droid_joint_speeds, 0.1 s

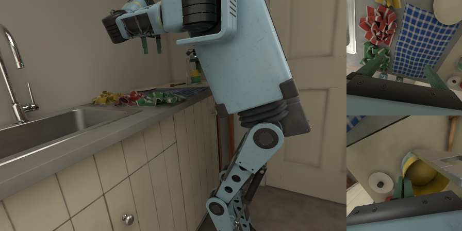R joints -11 88 32 114 90 -93 -55, 359 -492 1001, -1 1 -100, 98 -21 -1, 3. L joints 111 -1 -65 83 89 -115 85, 429 -56 1149, 0 0 -100, 0 -100 0, 110. Torso joints 465. Base. Camera -163 771 1064, 51 -82 -26, -86 -50 -12

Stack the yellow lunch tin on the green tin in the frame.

[-0.01, 0.01, -0.02, -0.01, 0.00, 0.03, 0.00, 1.00, 0.00, 0.00, 0.00, -0.01, 0.00, 0.00, -0.01, 0.00, 0.000, 0.000, 0.000, 0.00]
